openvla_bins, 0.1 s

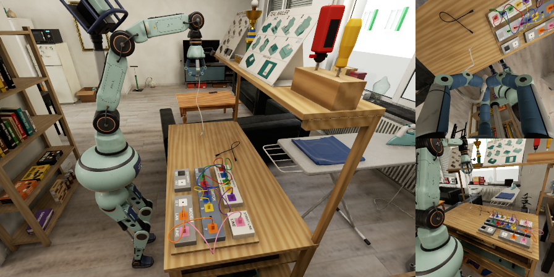R -59 -325 1027, 1 90 43, -75 29 -59, 7, tips 0 -12 131, 9 6 132, -11 6 130. Base. Camera 1580, 0 -87 -50

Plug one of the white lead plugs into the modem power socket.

128 128 128 128 128 128 0 128 128 128 128 128 128 128 128 128 128 128 128
